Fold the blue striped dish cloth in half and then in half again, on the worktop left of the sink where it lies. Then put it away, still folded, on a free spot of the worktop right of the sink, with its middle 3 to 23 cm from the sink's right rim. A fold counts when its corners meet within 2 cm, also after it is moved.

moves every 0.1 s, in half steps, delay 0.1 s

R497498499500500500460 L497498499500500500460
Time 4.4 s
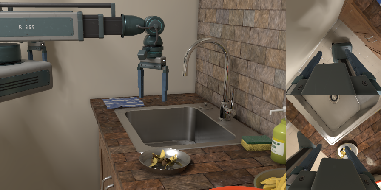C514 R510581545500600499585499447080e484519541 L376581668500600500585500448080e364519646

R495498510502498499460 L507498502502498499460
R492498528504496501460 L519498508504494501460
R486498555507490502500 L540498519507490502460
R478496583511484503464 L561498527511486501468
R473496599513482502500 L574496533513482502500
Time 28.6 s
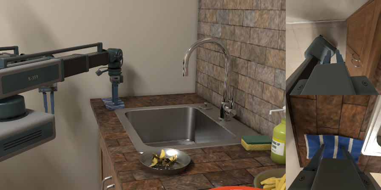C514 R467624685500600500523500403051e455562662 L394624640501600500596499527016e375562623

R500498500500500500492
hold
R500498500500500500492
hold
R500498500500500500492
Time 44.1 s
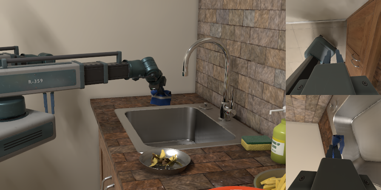C514 R526598639529558576478581446005e485562579 L394624640500600500596499527016e375562623

R576496423499538498500
R573496418500538500500
R569498415500538500500
R567498414500538500500
R564496410500538500500
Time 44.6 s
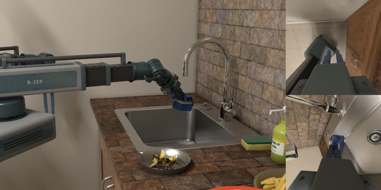C514 R547598618553558561461581457005e490562569 L394624640500600500596499527016e375562623

R561496407500538500500
R556498405498538501500
R553498401498538501500
R549496398499536498500
R545496397500536500500
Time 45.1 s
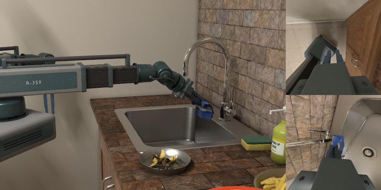C514 R564598592571558539449581472005e495562560 L394624640500600500596499527016e375562623

R540498395500536500500
R536500394499536503500
R531502392499536503500
R524506390497536505500
R518510391498536507500
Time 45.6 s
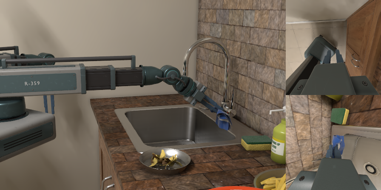C514 R575599563580559514442581490005e500562549 L394624640500600500596499527016e375562623

R512512391501534508500
R509514390501532510500
R507514391499530511500
R506514393499530511500
R508514394501526510500
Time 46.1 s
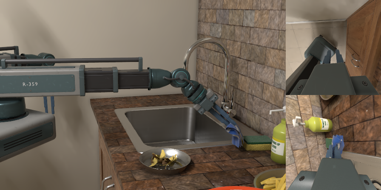C514 R579603533575566490435576509005e506562537 L394624640500600500596499527016e375562623

R512512400503520510500
R512506427502512506500
R511500455
R506496479
hold
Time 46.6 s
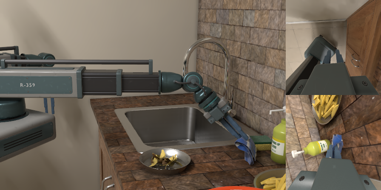C514 R582606511568571479432571520005e514562524 L394624640500600500596499527016e375562623

R497496499
hold
hold
R492502502501500504500
R487510504503500510500
